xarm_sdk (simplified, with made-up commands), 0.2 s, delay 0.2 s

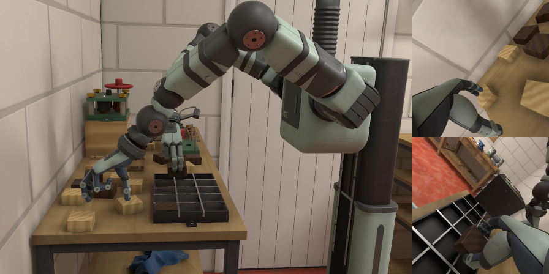R 437 -16 84, -7 0 -100, -1 100 0, 47, tips 13 9 104, 20 69 105, 5 69 105, -8 36 47. L 599 179 69, 1 -1 -100, -100 0 -1, 70, tips 13 2 105, 20 -80 105, 5 -80 105, -8 -33 55. Base. Camera 489 1058 404, -12 -97 -22, -99 11 3
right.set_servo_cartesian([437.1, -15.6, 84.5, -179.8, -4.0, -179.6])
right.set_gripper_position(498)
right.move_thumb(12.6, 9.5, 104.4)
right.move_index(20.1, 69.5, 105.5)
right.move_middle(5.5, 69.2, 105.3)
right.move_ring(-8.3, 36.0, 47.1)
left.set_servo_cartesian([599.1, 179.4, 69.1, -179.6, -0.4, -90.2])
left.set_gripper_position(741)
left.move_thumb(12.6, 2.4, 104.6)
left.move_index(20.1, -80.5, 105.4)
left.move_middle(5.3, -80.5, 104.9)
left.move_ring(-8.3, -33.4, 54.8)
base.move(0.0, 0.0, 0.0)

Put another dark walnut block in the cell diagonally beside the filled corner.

right.set_servo_cartesian([416.4, 71.8, 78.9, -179.9, -5.8, -179.7])
right.set_gripper_position(339)
right.move_thumb(13.1, 24.6, 102.4)
right.move_index(19.5, 62.1, 105.2)
right.move_middle(5.2, 59.7, 103.2)
right.move_ring(-8.3, 36.1, 46.9)
left.set_servo_cartesian([653.8, 192.8, 53.8, -179.6, 0.0, -90.3])
left.move_thumb(12.8, 2.6, 104.5)
left.move_index(20.0, -79.8, 105.3)
left.move_middle(5.3, -80.7, 104.9)
left.move_ring(-8.2, -33.5, 55.6)
base.move(0.0, 0.1, 0.0)
